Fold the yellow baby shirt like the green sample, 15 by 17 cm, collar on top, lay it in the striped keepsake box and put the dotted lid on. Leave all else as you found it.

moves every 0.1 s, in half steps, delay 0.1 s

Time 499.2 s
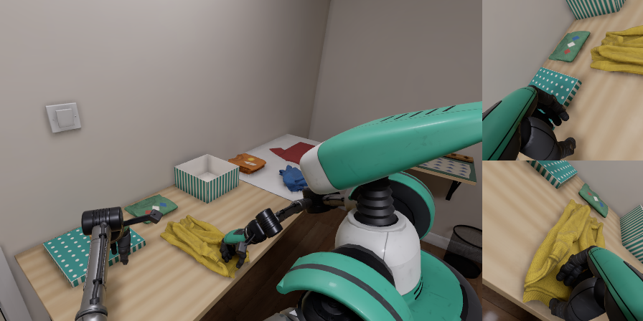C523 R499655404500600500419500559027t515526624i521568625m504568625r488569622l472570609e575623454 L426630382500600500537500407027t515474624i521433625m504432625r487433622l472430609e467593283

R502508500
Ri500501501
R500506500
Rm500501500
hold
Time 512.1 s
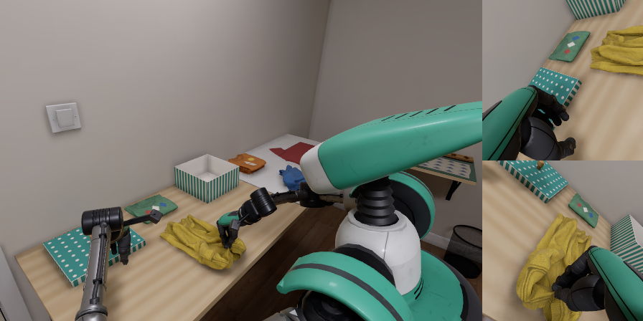C523 R495642408500600500419500559000t513543624i522548625m504551626r487547621l472549609e570618454 L426630382500600500537500407027t515474624i521433625m504432625r487433622l472430609e467593283

R512534492
R512532492
R509530494
R507530493
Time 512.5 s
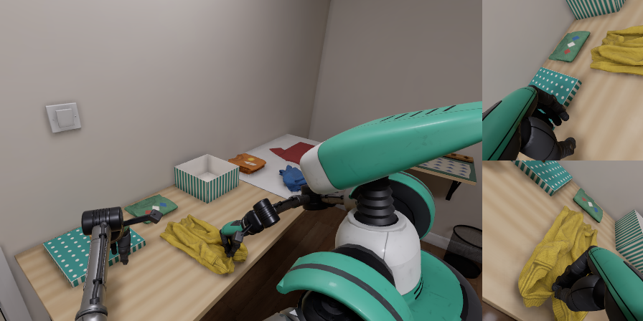C523 R497649406500600500419500559000t513543624i522548625m504551626r487547621l472549609e572621454 L426630382500600500537500407027t515474624i521433625m504432625r487433622l472430609e467593283

R505524495
R505520497
hold
hold
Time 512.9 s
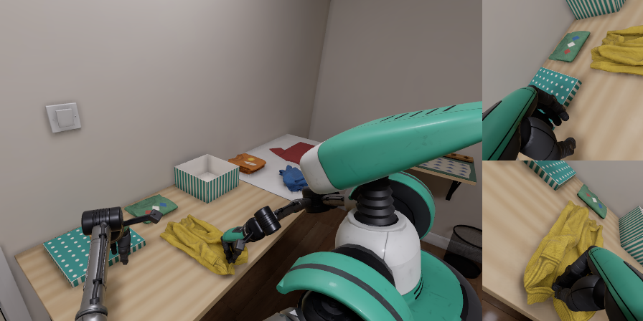C523 R498654405500600500419500559000t513543624i522548625m504551626r487547621l472549609e574623453 L426630382500600500537500407027t515474624i521433625m504432625r487433622l472430609e467593283

hold
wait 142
R502500498t507539476i496478488m501486492r500501500l500501500 Lt500501500i500499500m500499500r500499500l500499500
R505500497t505522488i498491495m500497496r499508501l499506501 L502498500
R505500495t502495499i500509500m500511500r499517501l499514501 L506500501500502500500
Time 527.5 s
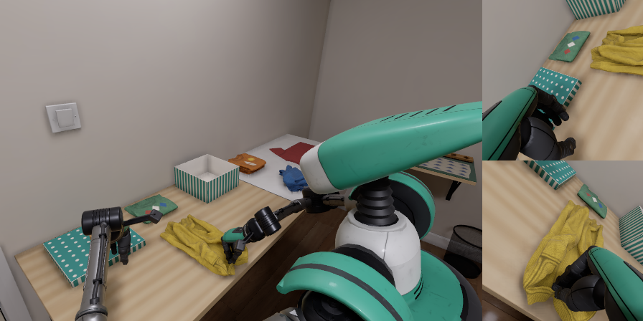C523 R498654405500600500419500559000t513543624i522548625m504551626r487548621l472549609e574623453 L426630382500600500537500407027t515474624i521432625m504432625r487432622l472430609e467593283

R507500495t502481501i499519501m501516500r499519500l500520500 L508500499
R507500493t503478502i499520501m501516500r501514500 L508500499500504500500
R507500495t502482501i499515500r501507499 L510500502500504500500
R507498495t500495500i500505500m500503500 L514500502500506500500
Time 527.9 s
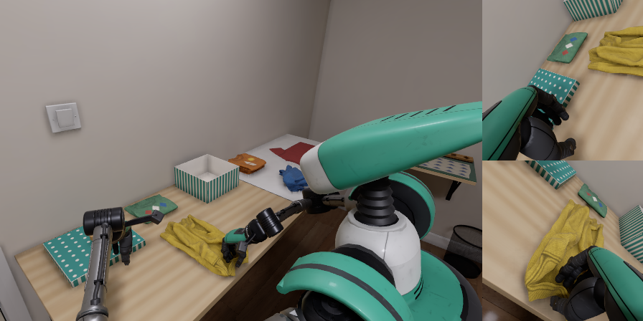C523 R500654404500600500419500559026t515527625i521567626m504568625r487568622l472569610e574624453 L427630383500600500535500406028t515475624i521432625m504431625r487432622l472429609e467593283

R507498497i500500499l500501500 L514500502500506500500
R504490501500498500500i500498500 L514500500500506500500
R504480503t500501500 L516502501500508500500
R503466505500498502500t500501500 L518502501500508500500
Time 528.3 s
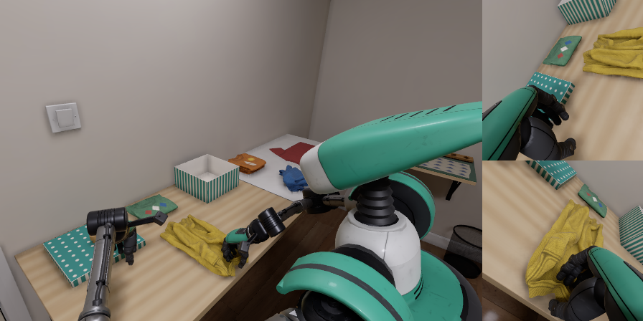C523 R501653404500600500419500558030t515524624i521569625m504569626r487569621l472570609e575624453 L430631383500600500531500405028t515475624i521432625m504431625r487432622l472429609e467593282

R503460505500498502500e494480509 L518502503500508500500
R503462507500496500500 L518502503500508500500
R503470507500494500500 L518502501500508500500
R503484507500494500500 L518500501500508500500
